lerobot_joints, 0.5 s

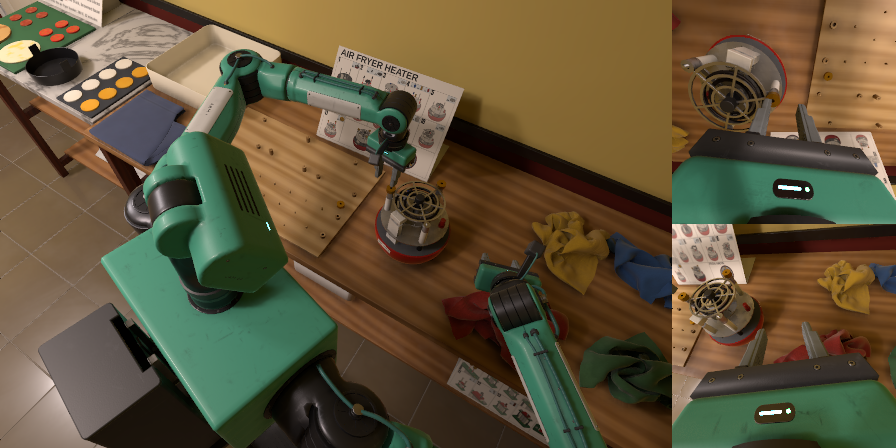R joints 69 69 -68 132 54 -51 39, 567 -217 1101, 69 42 -59, 52 -85 0, 52. L joints 96 35 -91 101 95 -92 -106, 580 129 1075, 0 1 -100, -13 99 1, 37. Torso joints 676. Base. Camera -10 -323 1887, 40 43 -81, 74 -67 1
{"right_j1.pos": 68.6, "right_j2.pos": 68.6, "right_j3.pos": -67.7, "right_j4.pos": 131.6, "right_j5.pos": 54.4, "right_j6.pos": -51.1, "right_j7.pos": 39.4, "right_grip.pos": 47, "left_j1.pos": 96.3, "left_j2.pos": 34.5, "left_j3.pos": -90.9, "left_j4.pos": 100.9, "left_j5.pos": 95.2, "left_j6.pos": -92.0, "left_j7.pos": -106.2, "left_grip.pos": 34, "t1.pos": 676.0, "forward.pos": 0.0, "left.pos": 0.0, "turn_left.pos": 0.0}

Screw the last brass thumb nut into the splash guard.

{"right_j1.pos": 68.8, "right_j2.pos": 68.5, "right_j3.pos": -67.7, "right_j4.pos": 131.6, "right_j5.pos": 54.6, "right_j6.pos": -51.2, "right_j7.pos": 39.3, "right_grip.pos": 47, "left_j1.pos": 93.5, "left_j2.pos": 46.1, "left_j3.pos": -93.4, "left_j4.pos": 107.9, "left_j5.pos": 92.0, "left_j6.pos": -88.8, "left_j7.pos": -90.0, "left_grip.pos": 37, "t1.pos": 674.7, "forward.pos": 0.0, "left.pos": 0.2, "turn_left.pos": 0.0}
